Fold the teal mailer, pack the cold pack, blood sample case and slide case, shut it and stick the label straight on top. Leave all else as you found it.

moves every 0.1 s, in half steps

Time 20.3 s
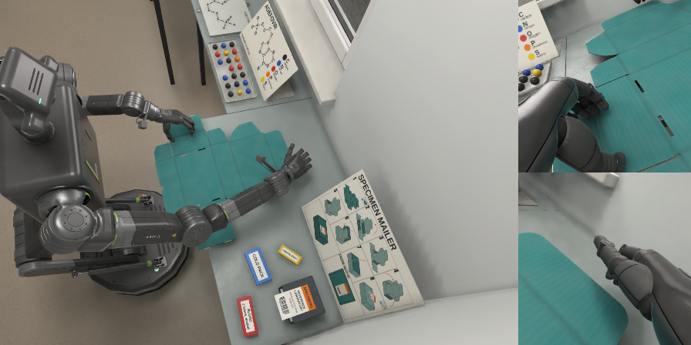C565 R560791393507592538573469561000t564596580i524580605m505584611r487578605l468569591e475749318 L453796422530592474407521469061t515491624i521416625m504416625r488415621l472413609e339772433

hold
hold
R502520499 Lt500498500
R502542499 Lt500499500i500501500
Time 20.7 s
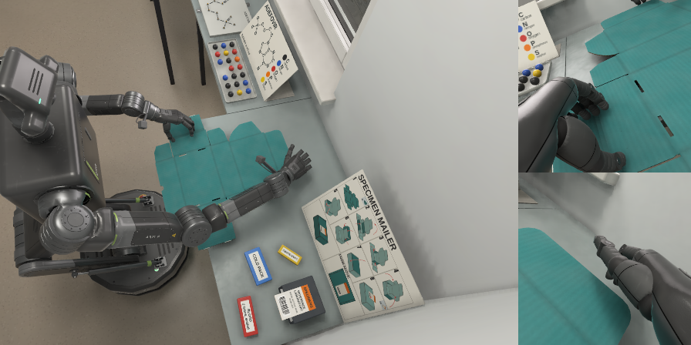C565 R560794393507592538573469561000t564596580i524580605m505584611r487578605l468569591e475749318 L453796422530592474407521469060t515491625i521416625m504416625r488415621l472413609e339772433

R500556500 Lt500495499i500503500m500501500
R497550500 Lt500490499i500506500m500503500
R486534496
R474518491 Lm500503500r500502500l500501500
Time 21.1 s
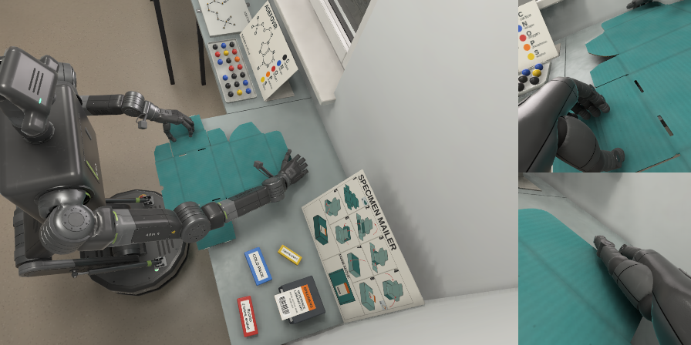C565 R558802393507592538573469561000t564596580i524580605m505584611r487578605l468569591e474750321 L453797422530592474407521469051t516486624i521421625m504418625r487415621l472413609e339772433

R477504491 L501502502500500503500t499496500i500499500m500501500
L500500503499500508500t499498500
L500494506499498511500r500502500l500501500
L505490512499498514500t499503500i500498500
